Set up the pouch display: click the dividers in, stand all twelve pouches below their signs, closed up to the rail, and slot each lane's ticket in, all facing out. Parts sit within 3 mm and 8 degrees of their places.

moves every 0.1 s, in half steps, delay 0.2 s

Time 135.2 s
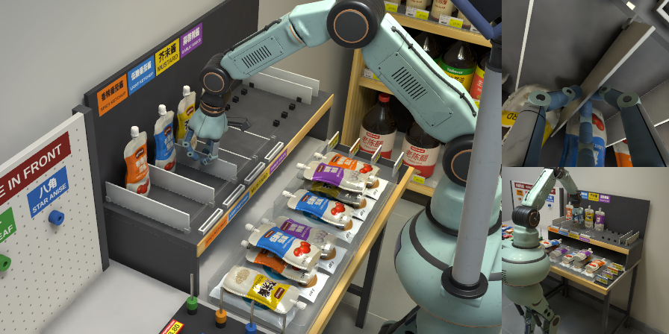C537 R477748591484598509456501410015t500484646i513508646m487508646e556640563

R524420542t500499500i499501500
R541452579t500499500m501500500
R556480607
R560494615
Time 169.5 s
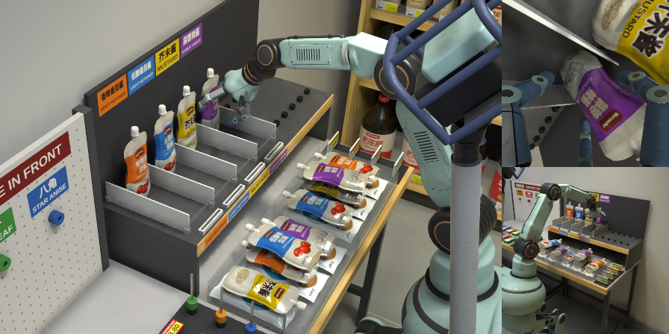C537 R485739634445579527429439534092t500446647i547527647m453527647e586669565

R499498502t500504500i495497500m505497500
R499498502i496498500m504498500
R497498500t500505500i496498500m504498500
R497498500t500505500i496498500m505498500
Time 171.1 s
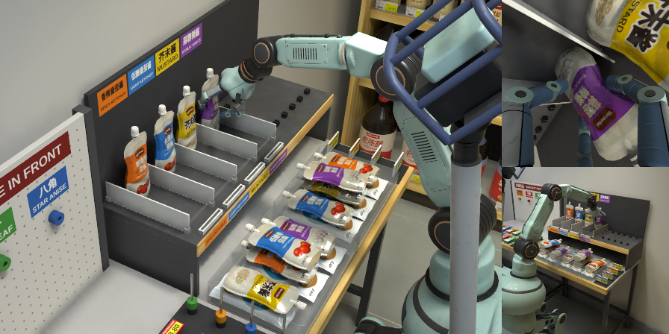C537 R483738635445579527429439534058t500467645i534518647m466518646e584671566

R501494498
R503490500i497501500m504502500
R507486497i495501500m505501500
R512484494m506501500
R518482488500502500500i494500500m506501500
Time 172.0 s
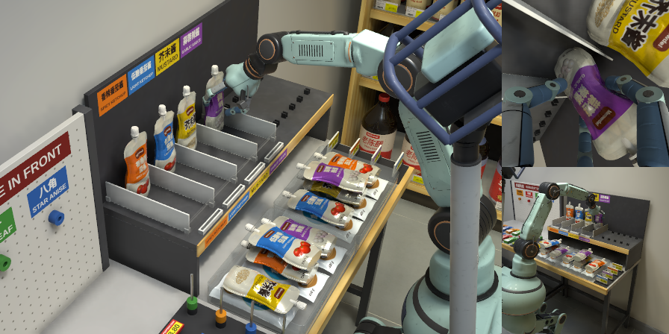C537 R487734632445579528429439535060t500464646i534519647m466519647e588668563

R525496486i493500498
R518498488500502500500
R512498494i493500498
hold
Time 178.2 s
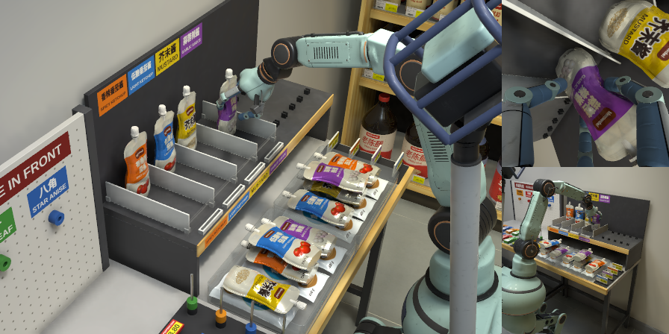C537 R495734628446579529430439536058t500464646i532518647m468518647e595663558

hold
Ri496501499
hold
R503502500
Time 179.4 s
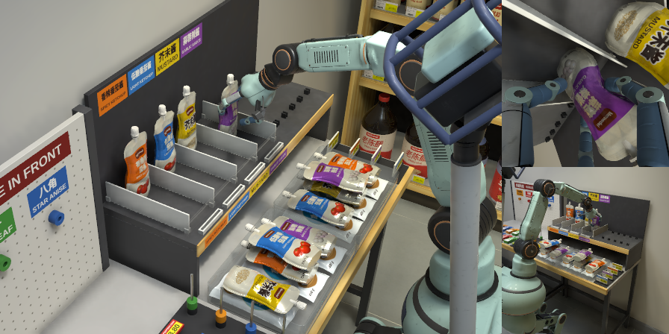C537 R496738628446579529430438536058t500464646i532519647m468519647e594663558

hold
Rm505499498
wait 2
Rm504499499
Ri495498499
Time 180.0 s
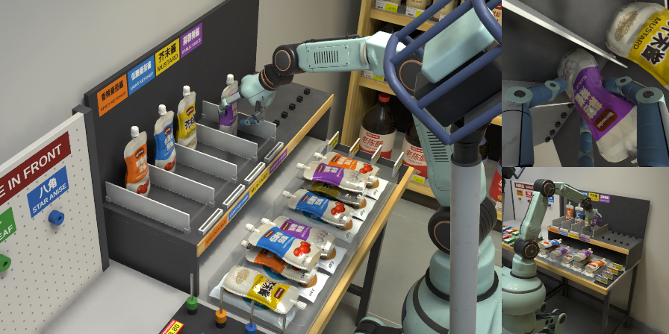C537 R496738628445579529430438536058t500464646i532519647m469519646e594664558

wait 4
Rm503499500
hold
Rt500498500i496499499m502500500
Rt500495501i499501500m500501500
Ri500501500m500502500
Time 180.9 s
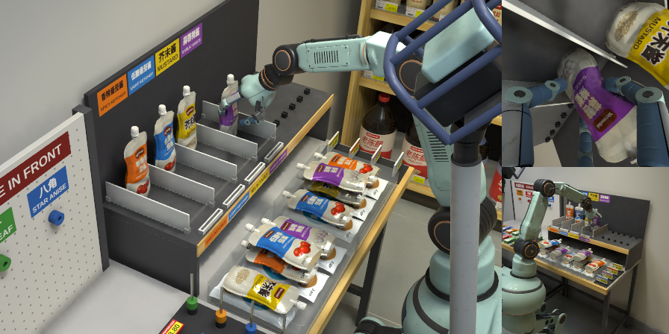C537 R496738628445579529430438536058t500464646i532519647m467519647e594664558

R501500498t500497500i500502499m500502499
Ri500501499
R500500500m501501499
Rt500499500i500501500m501501500
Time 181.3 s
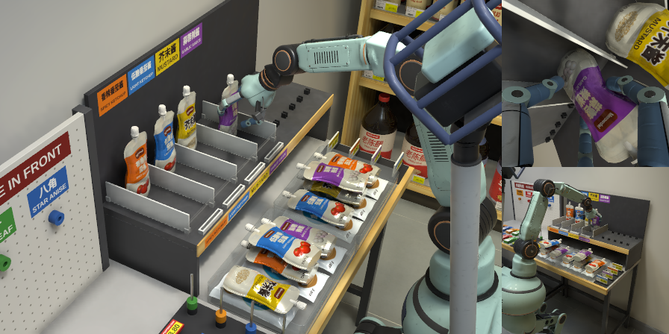C537 R496739628446579529430438536065t500459647i534520647m465520647e594663558

Rt500497500i502502500m499502500
R503500500t500499500i501501500
R504502498t500496500i504503500m496504500
Rt500499500i502502500m498502500
Rt500494500i507504500m494504500
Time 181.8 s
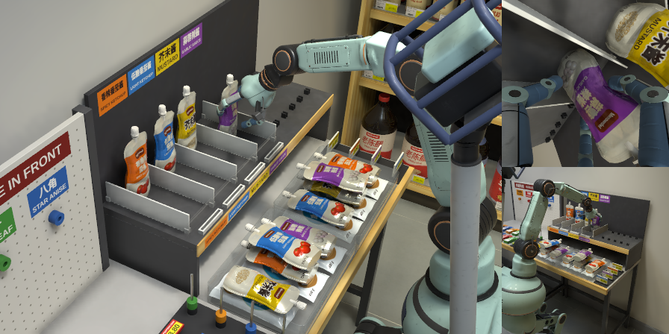C537 R496739628446579529430438536070t500457647i537522646m463522646e594663558

R501502498t500498500i502501500m498501500
R504502498t500493500i505502500m495502500
Rt500498500i501500500m499499500
R503502500t500493500i505502500m495502500
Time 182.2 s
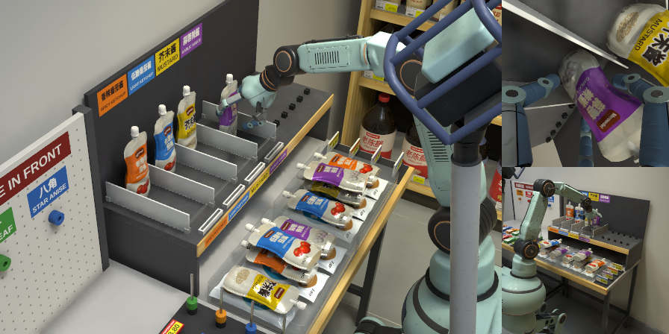C537 R497739628445579529430438536080t500453647i542525646m458525647e595663558

R501502498t500499500i501500500m499500500
R501502498t500493500i506503500m494503500
Rt500499500i501501500m499501500
R503502500t500495500i505503500m495503500
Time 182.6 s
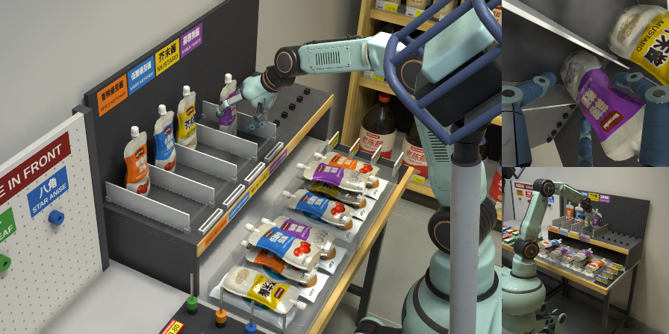C537 R497739627445579529430438536088t500447647i545526647m455526647e595663558

R504502498
R508500496
R514500491
R524496488t500499500
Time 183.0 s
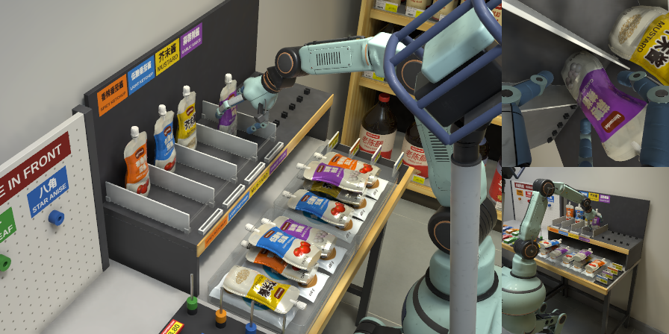C537 R498740627445579529430438536097t500443647i549528647m451528647e595663557

R532488483
R532486483
R526486484
R516492492
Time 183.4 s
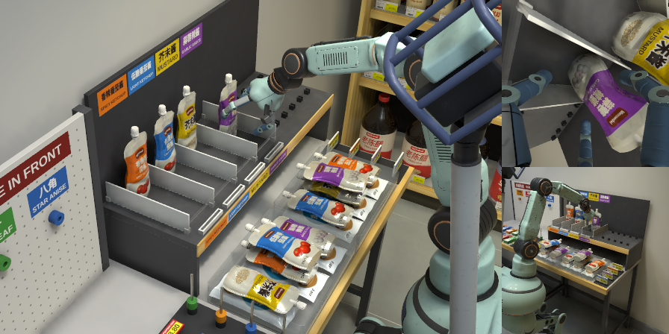C537 R503739624445579529430438536100t500442647i550529647m450529647e599661554

hold
hold
R500500500
Rt500502500i499499500m501499500
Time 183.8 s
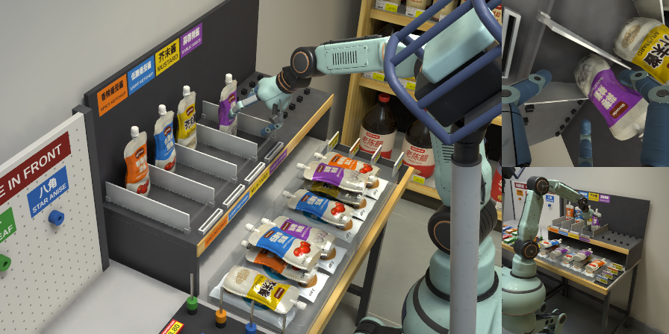C537 R507737622445579529430438536100t500442647i550529647m450529647e603659551

R500486500t500503500i497498500m503498500
R500466500t500507500i491495500m508495500
R487448483t500502500i497498500m503498500
R465436460500498500500t500506500i492495500m508495500
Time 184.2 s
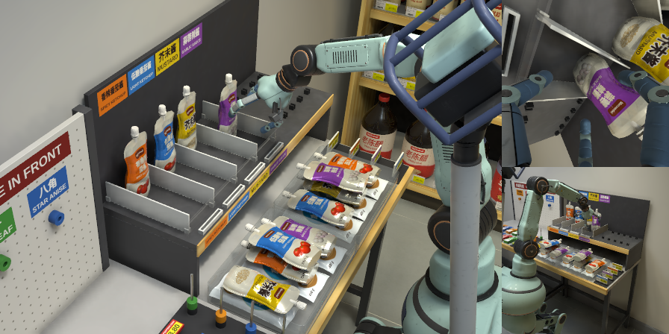C537 R506735622445579529430438536096t500444647i548528647m451528647e603659551

R444436435t500498500i503502500m497502500
R430448422500498500500t500498500m497502500
R418462436499496502500
R407476465
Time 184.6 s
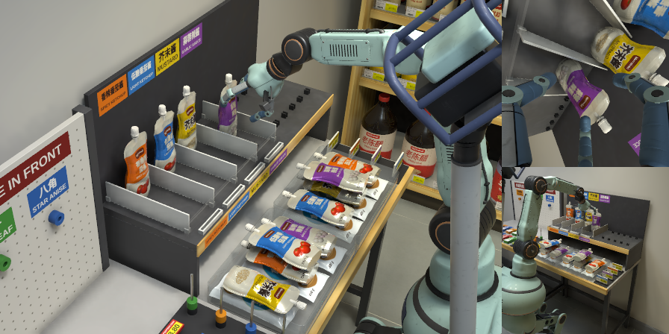C537 R498722612445579528430438536087t500447647i544525647m456525647e604659549

R417508492
R445546507
R473560510
R491546506
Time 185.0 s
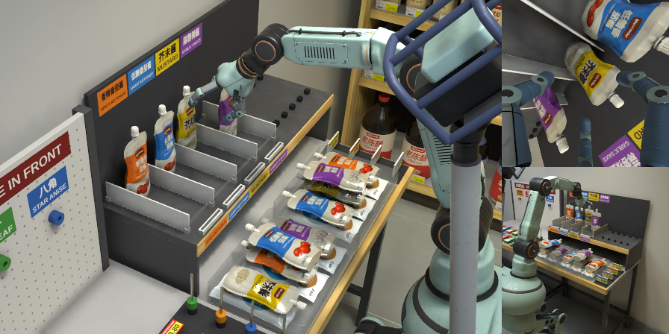C537 R481720606445579527429439535093t500445647i547527647m453527647e595662552

R497528500500498500500
R500512500
hold
hold
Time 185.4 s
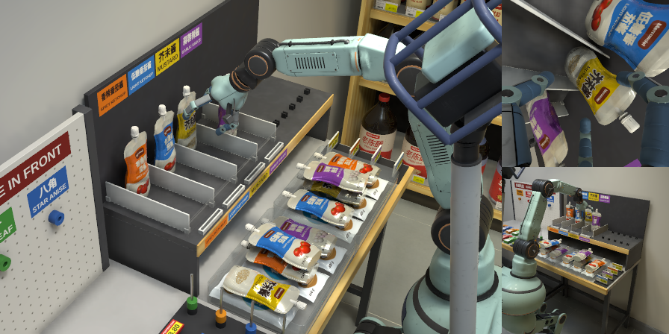C537 R478729607445579527429439534093t500445647i547527647m453527647e590664554

hold
R497502500
R490512503500502500500
R483524507
R477532511500502500500
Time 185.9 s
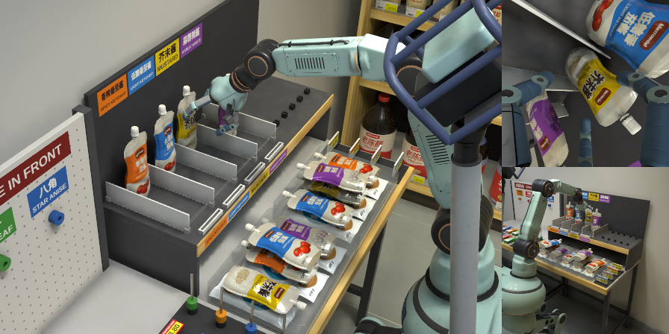C537 R478729607445579527429439535093t500445647i547527647m453527647e590664555

R473536513500504500500
R477532511
R481526509t500501500i499500500
R489512505502502501500t500504500i495497500m505497500
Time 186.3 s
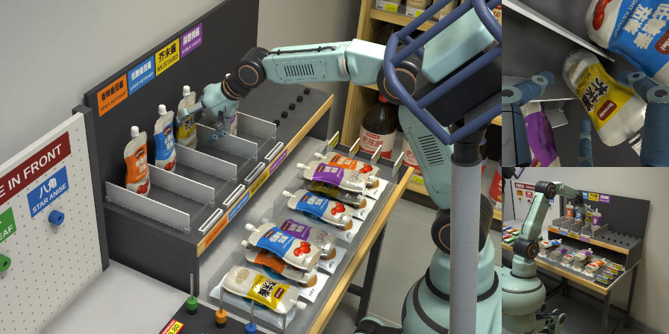C537 R473737609446579528430439536093t500445647i547527647m453527647e585668557

R495504504t500505500i496498500m504498500
R499498502500500500500i496498500m504498500
R499498502i497498500m503499500
R497498500t500505499i492495499m508495499
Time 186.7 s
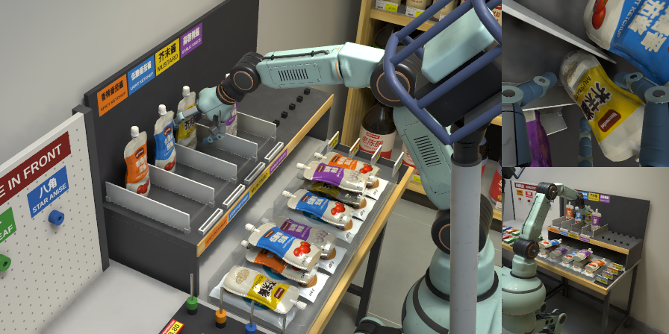C537 R471739610446579529430438537086t500449647i544526647m456525647e582670558

R497498500t500505500i496498500m504498500
R499498502t500505500i495498500m504498500
R499496502t500501500i497499500m503499500
R497496500t500505499i492496499m509496499
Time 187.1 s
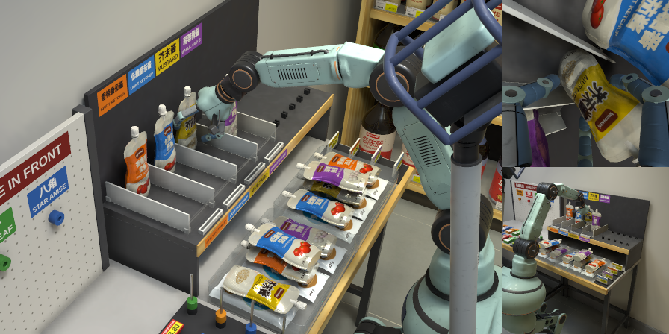C537 R470738611446579528430439537076t500454646i540523646m459523646e581670558

R496498502t500505500i495498500m505498500
R496498502i495498500m505498500
R499496502t500504500i495499500m505499500
Rt500503500
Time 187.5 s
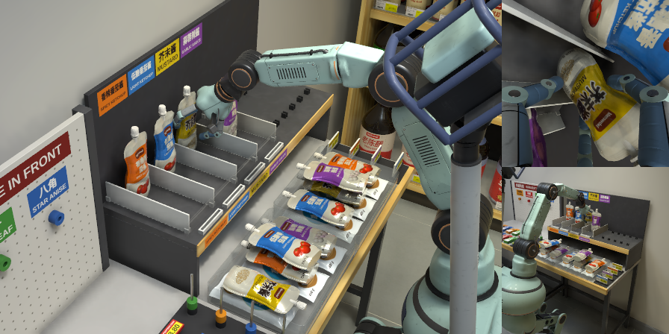C537 R470738611446579528430439537068t500459646i537520646m462520647e581670558

Ri495499500m505499500
Rt500503500i494498499m506498499
Rt500501501i496499500m505499500
Rt500503500i494498499m507498499
Rt500500501i498501500m502501500
Rt500499500i496500500m504500500
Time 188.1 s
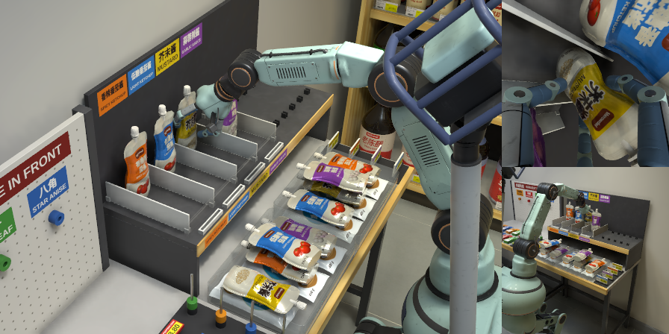C537 R470738611446579529430439537061t500464647i535519647m464518647e581670559

R500496500
R501490498i495500499m506500499
R508486496i494500499
R515482493i493500499m507500499
R523482489m507500499
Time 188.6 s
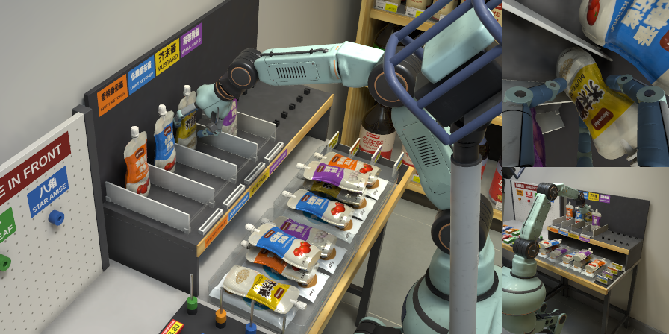C537 R470737611446579528430439537062t500463647i536519647m464518647e581670558

R529482484i493500499m507501498
R534486480m507501498
R537490480i493501499m507501498
R534494483m507501499
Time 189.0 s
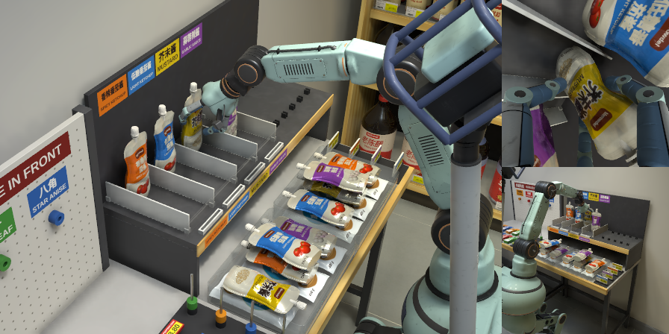C537 R474734609446579529430439537060t500463647i534518647m466518647e586667556

R527496487
R519498491i493500499
R512498494
hold
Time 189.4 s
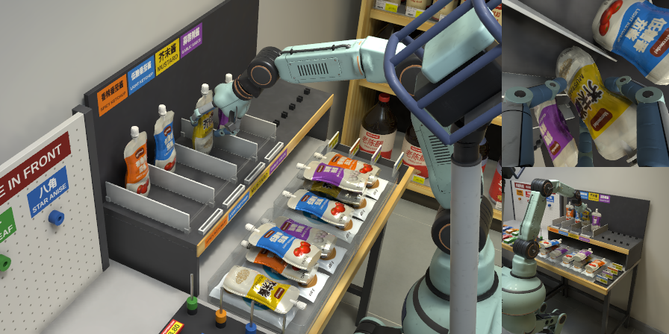C537 R481733605445579529430438537059t500463647i533519647m468518646e592663553

Ri494500498
Rm506501499
hold
Ri495501499
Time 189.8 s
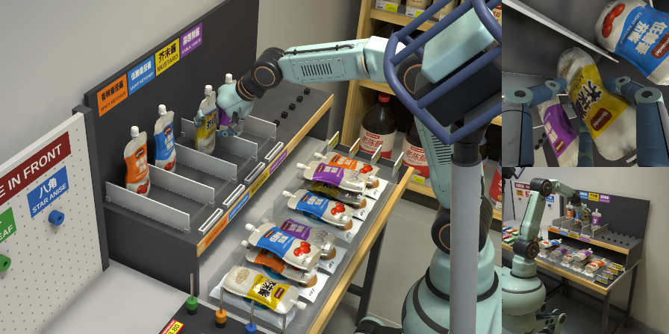C537 R483733604446579529430439537058t500463647i531518647m468518647e593663553

hold
Ri496501499
Rm506500499
hold
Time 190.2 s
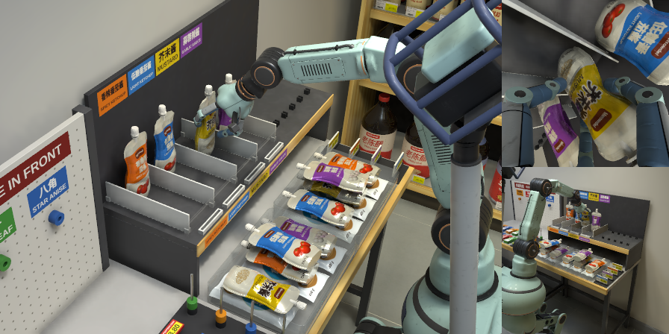C537 R483733605446579528430439537057t500463647i531518646m468519647e593663553

hold
Ri496501500
Rm505500499
hold
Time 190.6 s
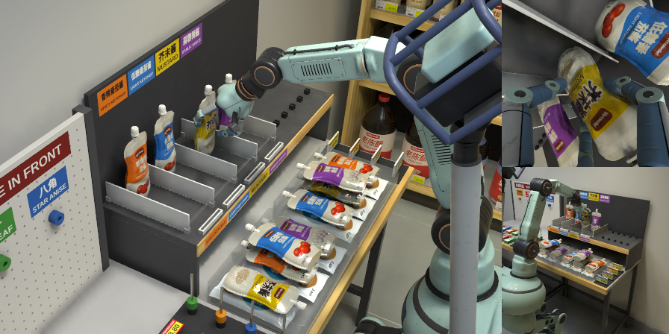C537 R483733605446579528430439537057t500463647i532518646m469519646e593663553

hold
hold
R504502498
R507506497
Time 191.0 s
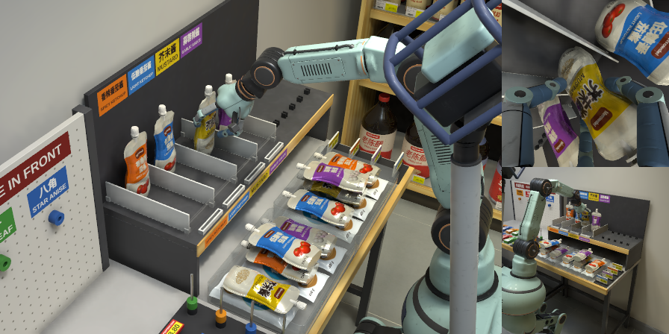C537 R483733605446579528430439537058t500463647i533519647m469518646e593663553

R507510497i494500499m504500499
R506512499
R506516499
R503516500
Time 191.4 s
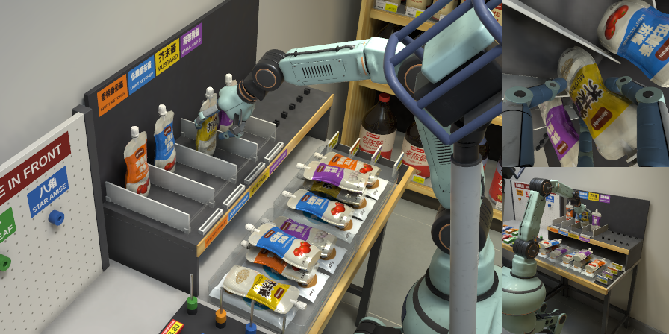C537 R484734604446579528430439537058t500463647i533519647m469518646e594662553

R500512500
R500508500i495500498m504501499
hold
hold
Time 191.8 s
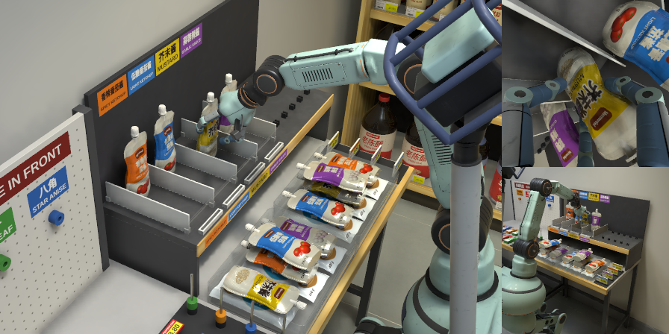C537 R484737604446579529430439537058t500463647i532519647m468518646e593663553

Ri495499499
hold
hold
Ri496499500m505500500
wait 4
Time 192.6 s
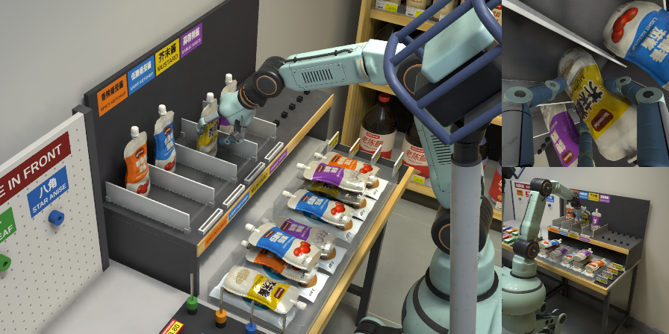C537 R484738604446579529430439537058t500463647i532519647m468519647e593663553

hold
Rm505499499
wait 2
Rm505499498
Rt500496500i499501500m502501499
R501500498i500501500m501502499
R501502498i500501499m500502499
Ri500501499
Rt500497500i502502499m499503499
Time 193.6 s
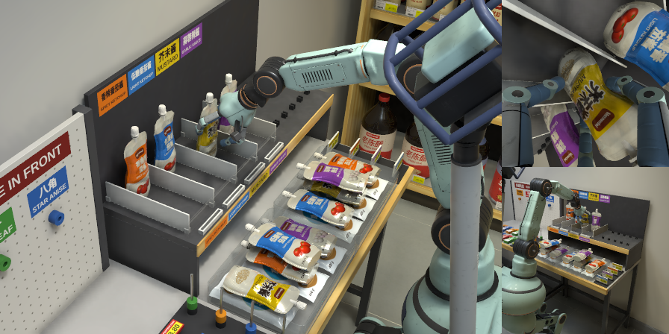C537 R484738604446579529430439537063t500460647i534520647m466520646e593663553

R502500501t500497500m498503500
R503500500t500495500i503503500m496504500
R504502498i503502500m496503500
Rt500495500i505503500m495503500
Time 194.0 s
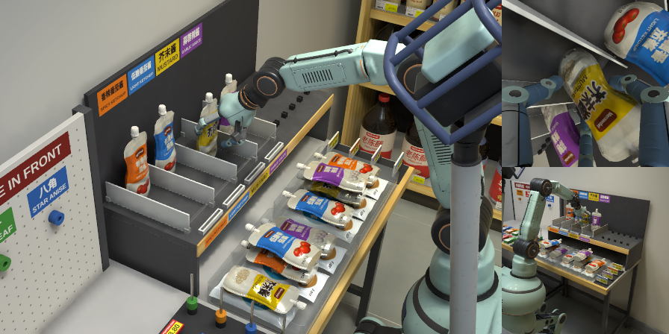C537 R484738604446579528430439537071t500457647i538522646m463523646e593663553

R501502498t500496500m495502500
R501502498t500494500i505502500m495502500
Rt500496500m497501500
R501502498t500495500i505502501m496501501
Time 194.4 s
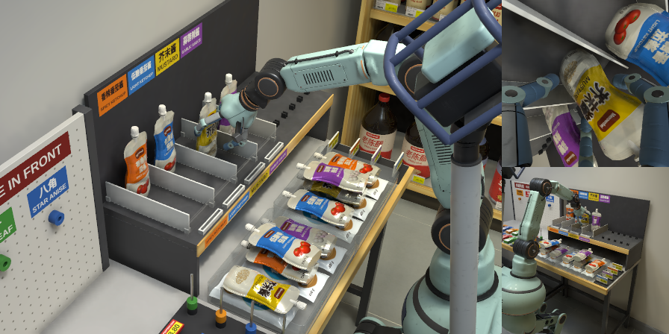C537 R485739604446579529430439537082t500451647i542525646m458526646e594662553

R502502497
R504502498t500495500i504503500m495502500
hold
R501502498t500496500i503502500m497502500
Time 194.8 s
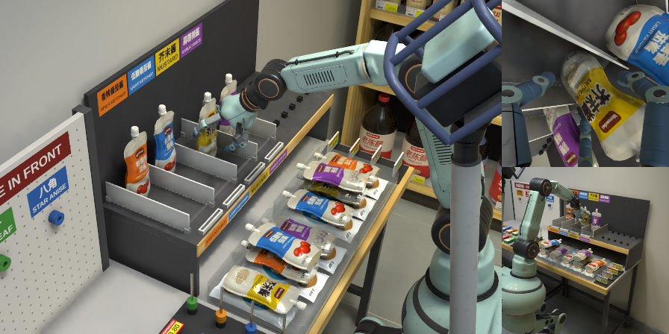C537 R485739603446579529430439537092t500446647i547527647m453527647e594662552

R501502498i502501500
R504502498
R511500495
R519498491
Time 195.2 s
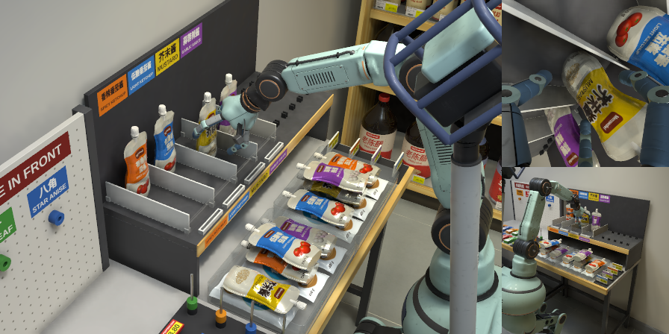C537 R486740603446579529430439537100t500442647i550529647m450529647e594662552

R528494485
R531488481
R529486484
R524488488
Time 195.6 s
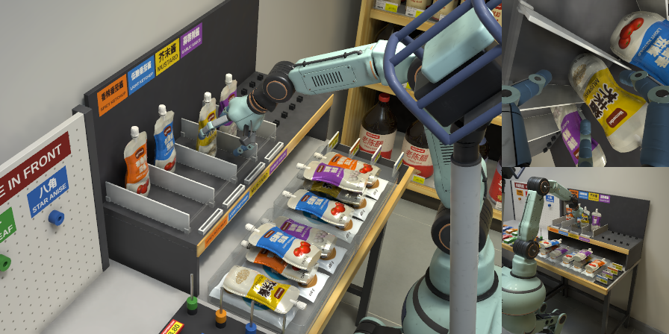C537 R490739601445579529430438537100t500442647i550529647m450529647e598661551

R512494494
hold
hold
hold
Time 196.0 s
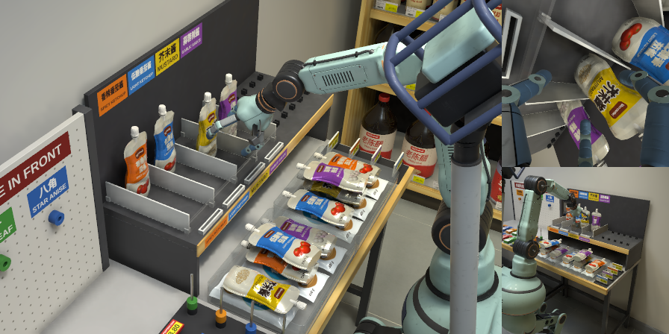C537 R494737598445579529430438537100t500442647i550529647m450529647e603659548

hold
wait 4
R500480500t500502500
R496456495500498500500t500506500i495497500m505497500
R479440475t500503500i497498500m503498500
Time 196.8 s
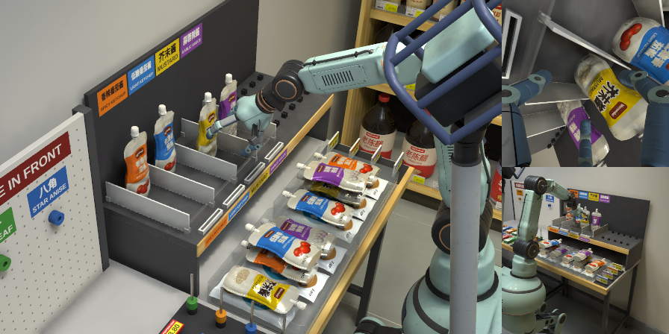C537 R494736598446579529430439537100t500442647i550529647m450529647e603659548

R456434448500496500500t500503500i496497500m504497500
R436440432500494500500t500499500i501500500m500500499
R424452428t500502500i495497500m505497500
R411470453500496500500t500499500i501501500m499501500
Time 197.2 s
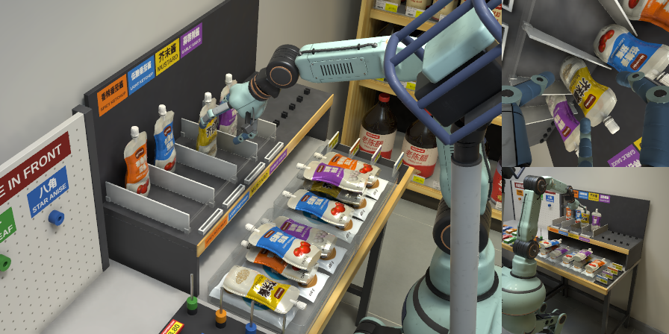C537 R488723591445579527429439535092t500446647i547527647m453527647e604658547

R406488484499494502500
R425526505
R458556514
R483554510
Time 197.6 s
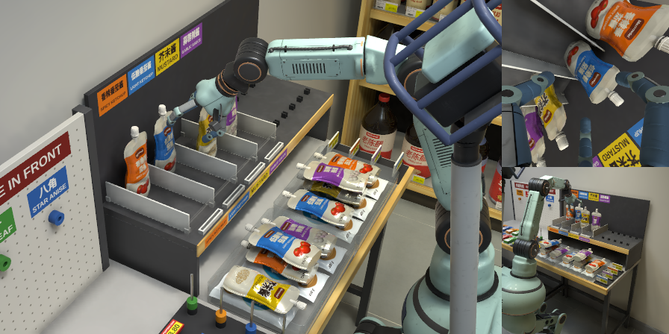C537 R472718582445579526428439533092t500446647i546527647m454527647e591663549

R494540505
R499520502
hold
hold
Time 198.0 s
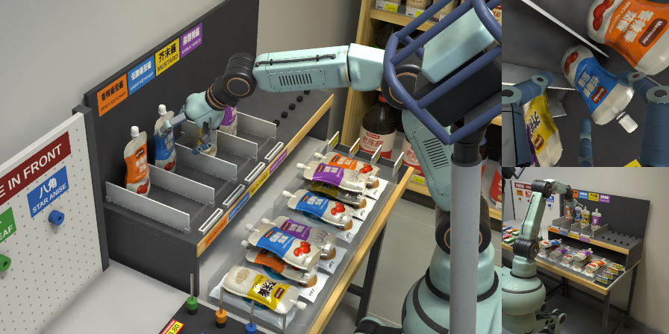C537 R465728584444579525428439533094t500445647i547528647m453527647e584667551

hold
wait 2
R493514503
R486526505
R481534509500502500500
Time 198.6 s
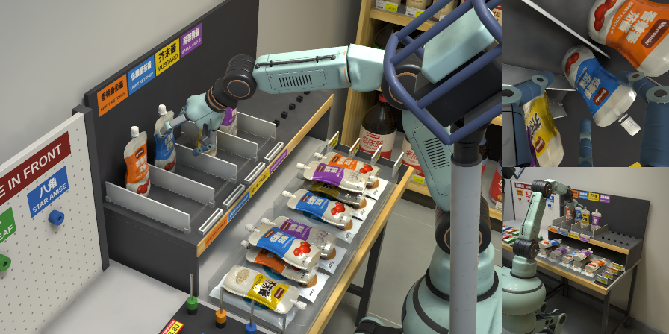C537 R465729584444579525428438533094t500445647i547528647m453527647e584667551

R479534509
R483532507500502500500
R488526506
R492514504t500504500i495497500m505497500
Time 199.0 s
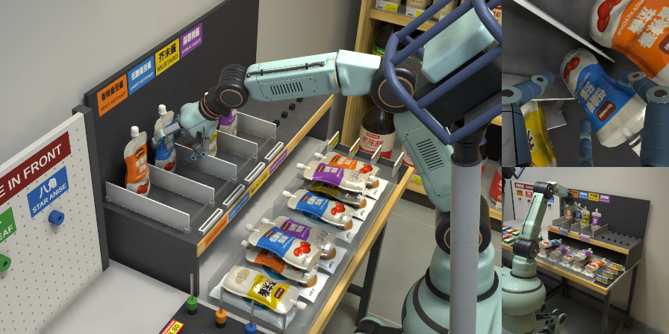C537 R461736586444579526429438533094t500445647i547528647m453527647e579669552

Ri496498500m504498500
R497498500t500504500i496498500m504498500
R497498500t500504500i496497500m504497500
R497498500t500505500m504497500
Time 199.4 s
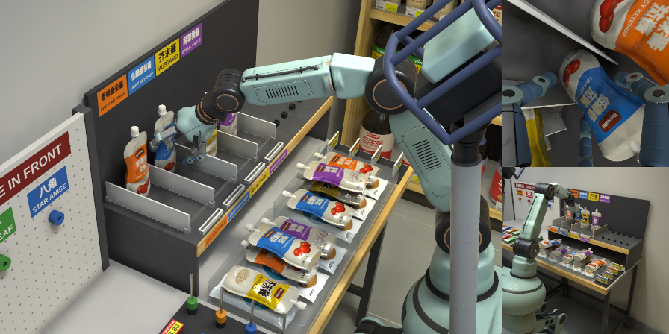C537 R460739587444579526429439534087t500448647i544526647m456526647e577671552

R499496502i496498500m504498500
R499496502t500505500i495498500m505498500
R496498502t500505500
Rt500505500i495498500m505498500
